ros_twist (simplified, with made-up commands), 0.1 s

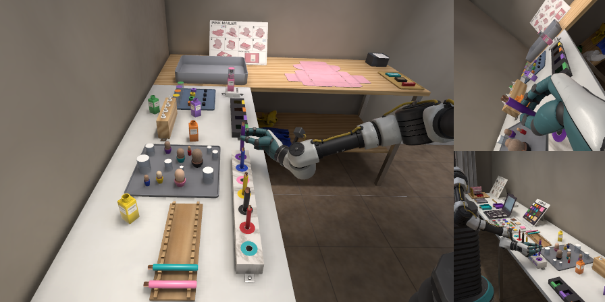R 394 -689 129, 98 -20 0, -20 -98 -2, 10, tips 15 34 124, 24 59 126, 7 60 126, -10 43 56, -22 42 51. Base. Camera 479 109 620, -3 -82 -57, -100 1 3

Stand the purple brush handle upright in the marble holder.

twist: {linear: {x: 0.000, y: -0.004, z: -0.023}, angular: {x: 0.00, y: 0.00, z: 0.00}}
gripper: {position: 0.000}
thumb: {thumb_x: 0.000, thumb_y: 0.000, thumb_z: 0.000}
index: {index_x: 0.000, index_y: 0.000, index_z: 0.000}
middle: {middle_x: 0.000, middle_y: 0.000, middle_z: 0.000}
ring: {ring_x: 0.000, ring_y: 0.000, ring_z: 0.000}
little: {little_x: 0.000, little_y: 0.000, little_z: 0.000}
cmd_vel: {linear: {x: 0.000, y: 0.000}, angular: {z: 0.00}}
